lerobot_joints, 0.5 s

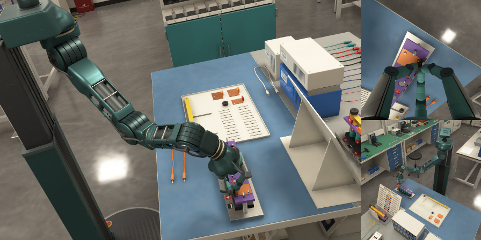R joints 59 45 67 32 -81 137, 434 -462 108, 7 0 -100, -98 21 -7, 6, tips 0 -16 153, 8 5 151, -8 4 151. Torso joints 671. Base. Camera 202 -1139 880, 15 81 -57, 94 -29 -18
{"j1.pos": 59.0, "j2.pos": 44.6, "j3.pos": 67.4, "j4.pos": 31.5, "j5.pos": -80.5, "j6.pos": 136.9, "grip.pos": 4, "thumb_x.pos": 0.0, "thumb_y.pos": -16.2, "thumb_z.pos": 153.0, "index_x.pos": 8.0, "index_y.pos": 4.6, "index_z.pos": 150.6, "middle_x.pos": -7.7, "middle_y.pos": 4.5, "middle_z.pos": 150.9, "t1.pos": 671.4, "forward.pos": 0.0, "left.pos": 0.0, "turn_left.pos": 0.0}

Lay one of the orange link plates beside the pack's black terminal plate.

{"j1.pos": 59.1, "j2.pos": 44.6, "j3.pos": 67.4, "j4.pos": 31.6, "j5.pos": -80.5, "j6.pos": 136.9, "grip.pos": 14, "thumb_x.pos": 0.0, "thumb_y.pos": -19.4, "thumb_z.pos": 152.8, "index_x.pos": 16.2, "index_y.pos": 9.2, "index_z.pos": 151.5, "middle_x.pos": -15.8, "middle_y.pos": 9.3, "middle_z.pos": 152.3, "t1.pos": 671.4, "forward.pos": 0.0, "left.pos": 0.0, "turn_left.pos": 0.0}
